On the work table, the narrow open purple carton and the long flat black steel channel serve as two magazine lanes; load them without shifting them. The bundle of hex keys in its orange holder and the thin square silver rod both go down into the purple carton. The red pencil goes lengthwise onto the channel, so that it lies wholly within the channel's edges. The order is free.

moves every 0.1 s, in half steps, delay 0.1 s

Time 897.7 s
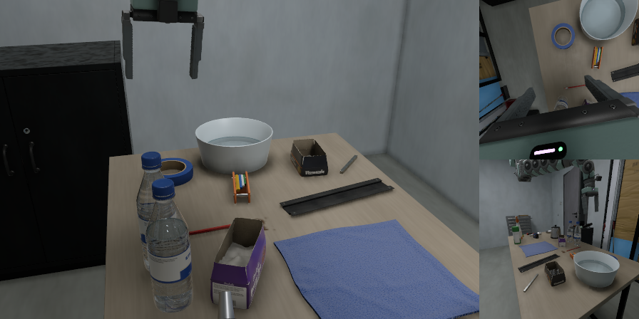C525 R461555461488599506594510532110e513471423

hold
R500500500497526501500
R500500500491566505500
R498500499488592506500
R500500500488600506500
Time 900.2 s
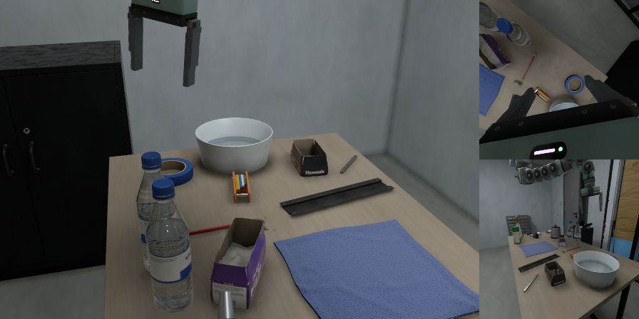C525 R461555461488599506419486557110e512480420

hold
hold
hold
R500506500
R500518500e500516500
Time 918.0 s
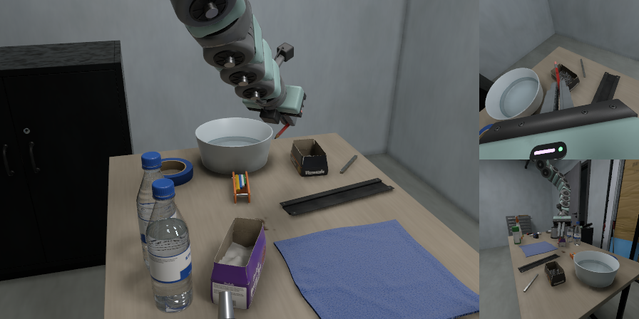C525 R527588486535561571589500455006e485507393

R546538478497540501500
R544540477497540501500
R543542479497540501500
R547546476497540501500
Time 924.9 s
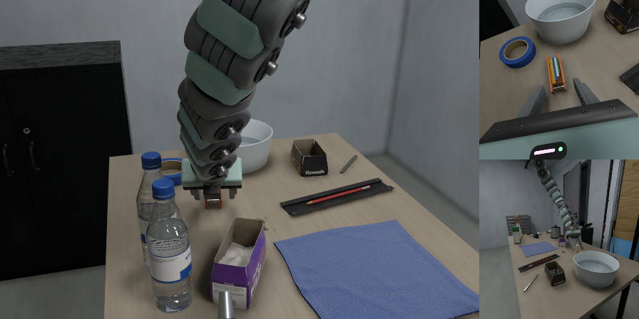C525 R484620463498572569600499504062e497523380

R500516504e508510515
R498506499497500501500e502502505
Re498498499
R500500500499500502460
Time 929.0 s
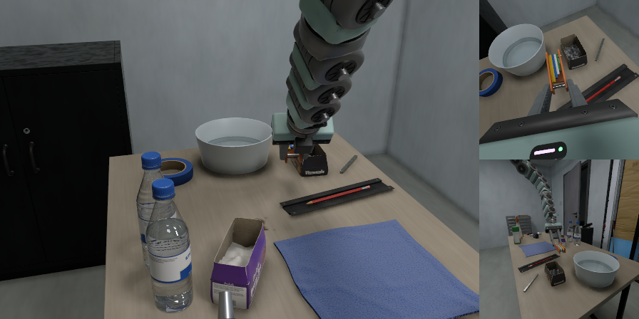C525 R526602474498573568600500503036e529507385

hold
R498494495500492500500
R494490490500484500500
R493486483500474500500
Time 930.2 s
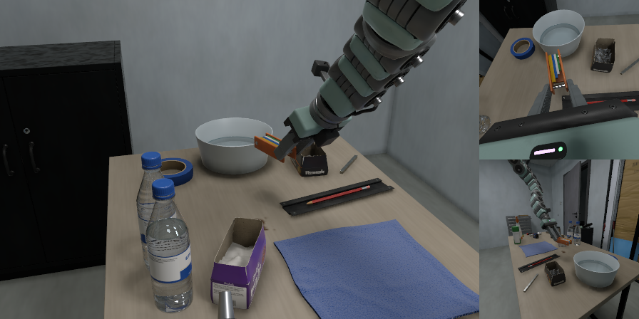C525 R521595462460575553580500561036e547510377

R489492472500462500500e556522498
R492492474500462500500e556524504
R491492473500462500500e553524510
R489492472500462500500e551522513
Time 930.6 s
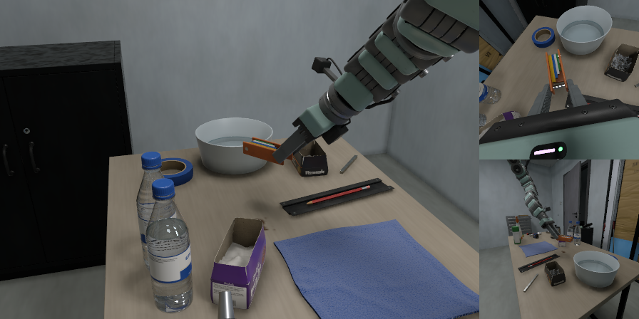C525 R520594457449575542563500578036e556513377

R491492473500462500500e549520519
R492492474498460499500e545518526
R492492474499460497500e542516529
R492492474501462498500
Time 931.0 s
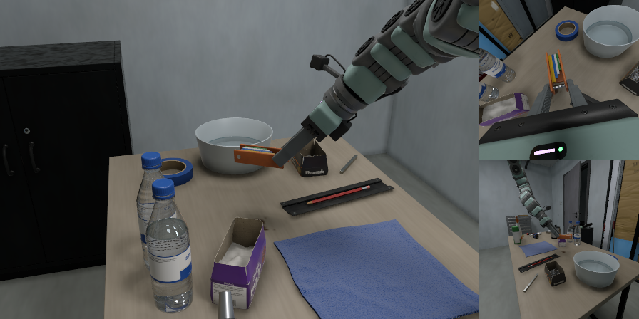C525 R517592450440577522534500594036e568517382

R492494470500462500500
R494496471498462499500
R494496471498462499500
R493494472500462500500
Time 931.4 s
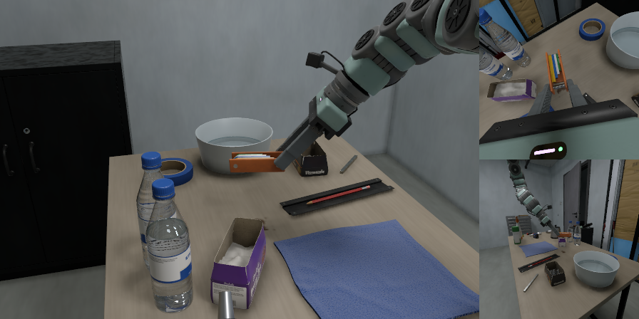C525 R516591444437578504507500600036e573520388

R493496472501460498500
R494496471499460497500
R494496471499462497500
R496496471501462498500
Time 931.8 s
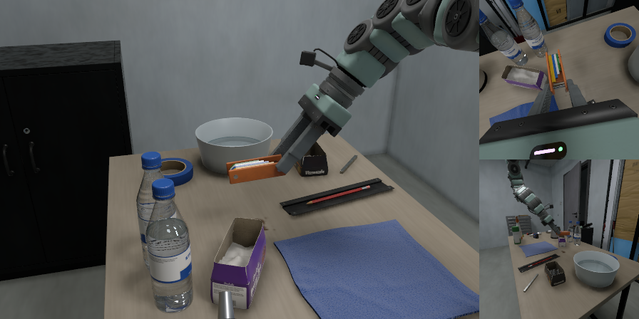C525 R515590437441579487478500597036e576521396

R497496474501462498500e512506545
R498496472499462497500
R497498470501462498500
R496498471501462498500
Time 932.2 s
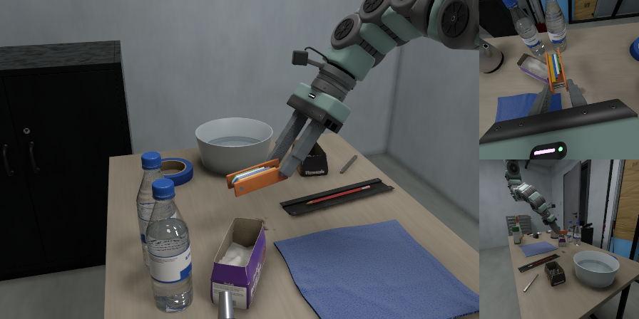C525 R515590431448581472452499587036e578521404

R498498472501460498500
R497496474501460498500
R498498472502462496500e499502544
R498498472504462497500e511502552
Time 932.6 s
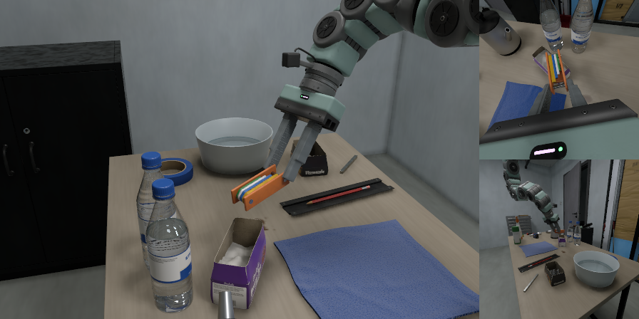C525 R514590425461582459428500570036e576522412

R499498475504462497500e512500559
R497498474504462497500e507496561
R499500473505462498500e501494558
R501502474505462498500e494492550
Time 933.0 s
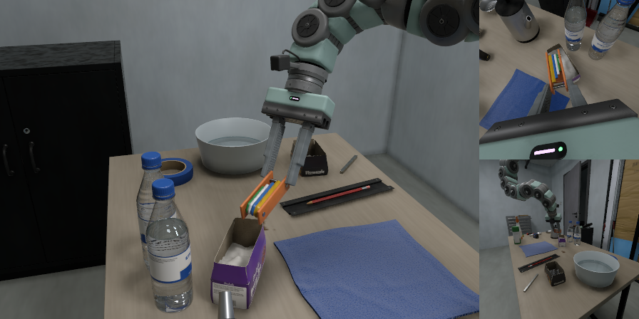C525 R514590420474585454413500550036e578522421

R500502476505466498500e484490543
R497502483505474498500e483492532
R499502488504480500500e487494523
R500500491
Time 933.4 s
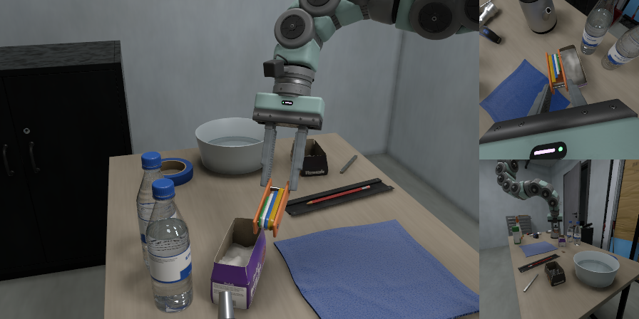C525 R514591416486587453404500529036e575520430

hold
R500498500498500499500
hold
hold
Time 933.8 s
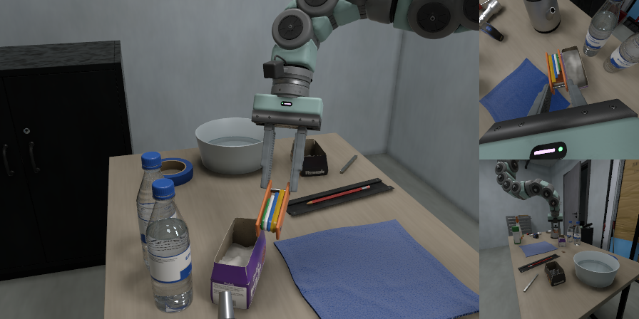C525 R514591415487587453403500526036e574519431

hold
R492500498505500498500
R482500496512500497500
R471498495520500494500
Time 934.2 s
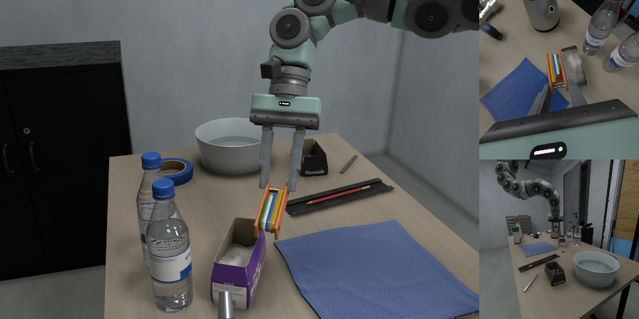C525 R512591415488590457403500526036e573519430

R468498493525500494500
R461498493526500492500
R463498494526500492500
R462500495527500495500
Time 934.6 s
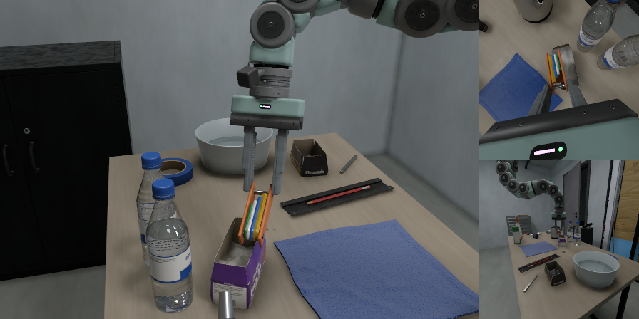C525 R506591413493596472403501526036e566518427

R470504493527500495500
R479514488525500494500
R489522486522500495500
R495530487520500494500
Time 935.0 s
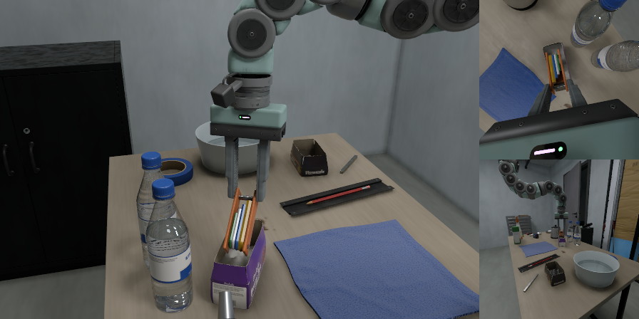C525 R500594411498600493403500526036e556518419

R497532488518500495500e478508476
R497532488512500497500e482508482
R498532490507500499500e491510487
R501532494e494510490
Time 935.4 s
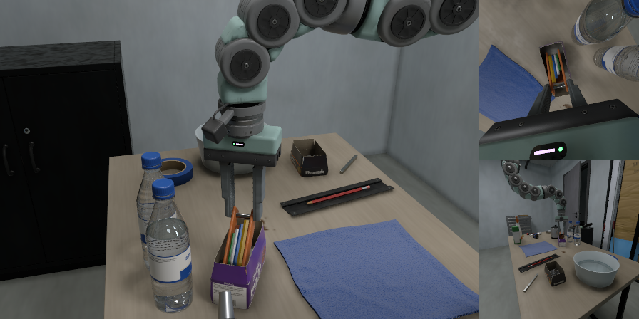C525 R499601409501600504404500526036e552520415

R501530494e496508494
R498524495e497506496
R498522495502500501510e497508496
R501514498e499506497
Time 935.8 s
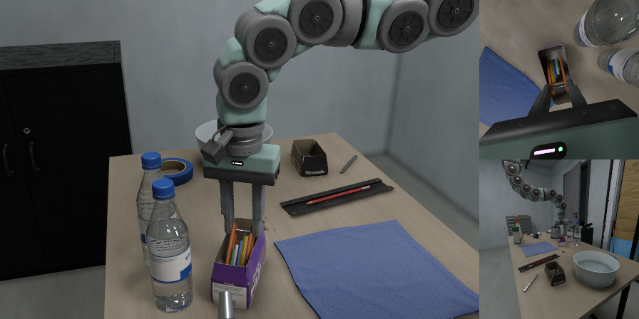C525 R499607408501600504404500526036e551521414

Re500502500
hold
hold
hold
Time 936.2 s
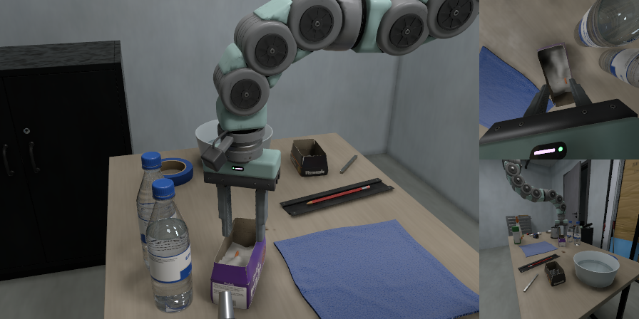C525 R499608407501600505404500526046e551522414

hold
hold
hold
R497500501
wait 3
R502478505497500501488
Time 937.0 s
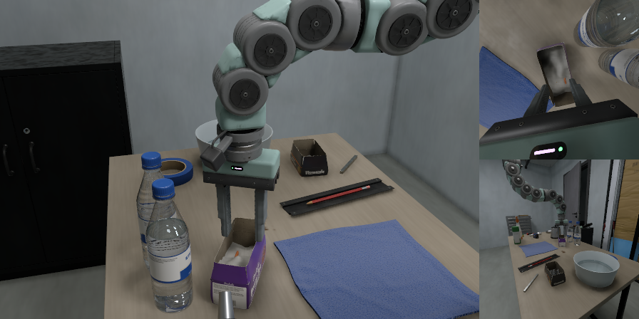C525 R499608408501600505404500526046e551522414

R506460512495502502500
R510468516485510504500
R511486514475518506500
R513494515472524509500
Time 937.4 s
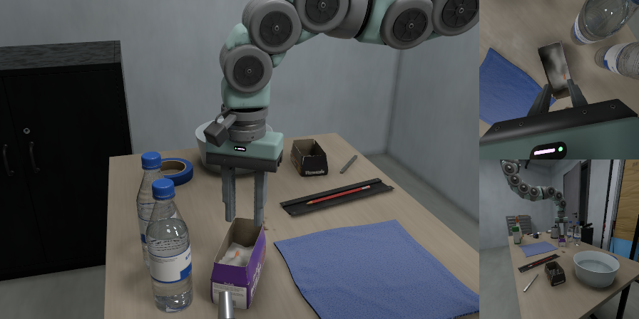C525 R500602410499600497405499531033e554521417

R515494516472526511500
R514494518474528512500
R513494524476530513500
R514494527478530514500
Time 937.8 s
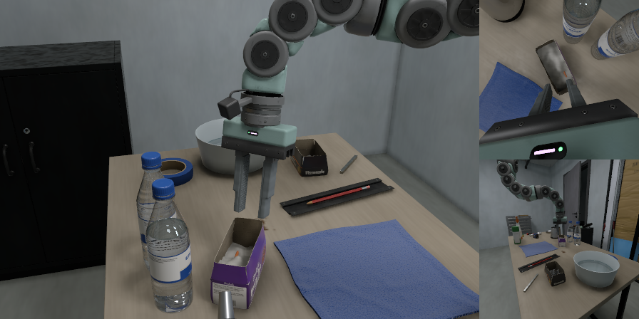C525 R503601414489597479413500549034e564521422

R516496527482532514500e558502508
R515496529484534515500
R514496531485534513500
R516496532487534514500
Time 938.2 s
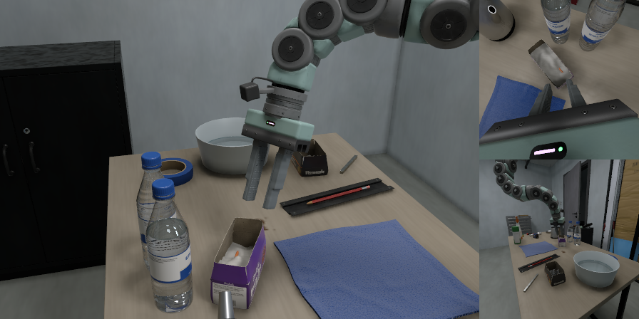C525 R506599421471591471429500570034e578522423

R518498533490536513500
R519498534491536514500
R515496538493536514500e549502481
R517498539494536513500e547500480
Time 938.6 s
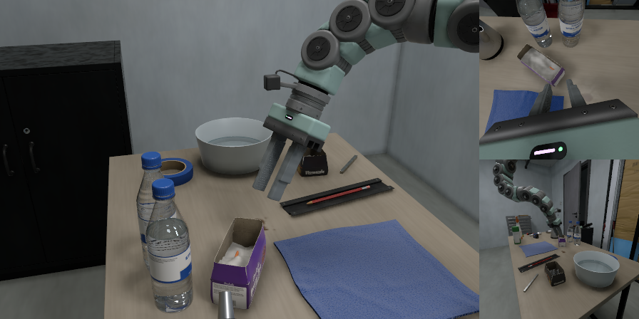C525 R509599427457586473447500585034e586523420

R519500540495538511500e543500474
R520500538497538512500e540500468
R521502539498538510500
R522502542498538510500
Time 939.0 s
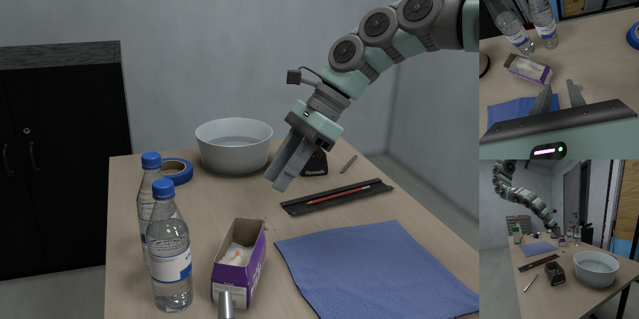C525 R513599435444581483471500596034e595523415

R521500543500540509500
R523500544500540509500
R524502542501540507500
R525504545501540507500e515500463
